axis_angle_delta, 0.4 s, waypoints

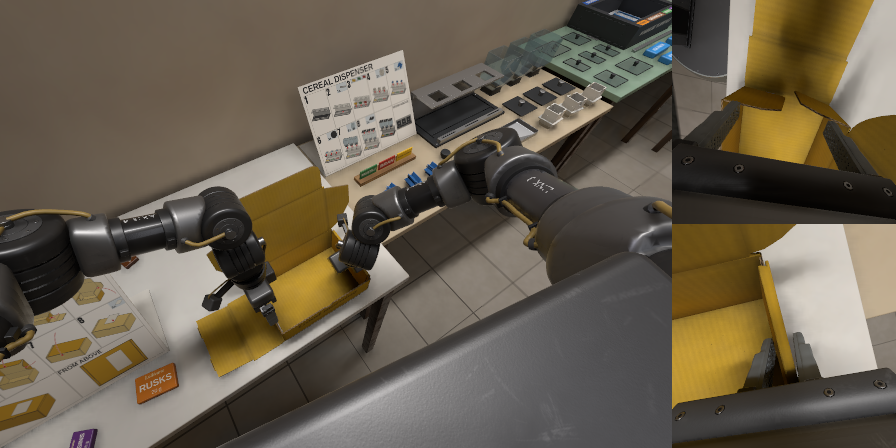R 506 -231 32, 43 -9 -90, 13 -98 16, 23. L 441 13 114, -1 0 -100, 98 17 -1, 102. Base. Camera 117 -30 801, 53 -23 -81, -40 -92 0

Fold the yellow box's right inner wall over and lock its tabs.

right position: 0.0 0.0 -0.1; rotation: -0.77 -0.56 -0.32 0.2; gripper: 2.3
left position: 0.1 -0.2 -2.7; rotation: -0.03 -0.20 0.98 1.4; gripper: 6.1
base: 0.0 0.0 0.0
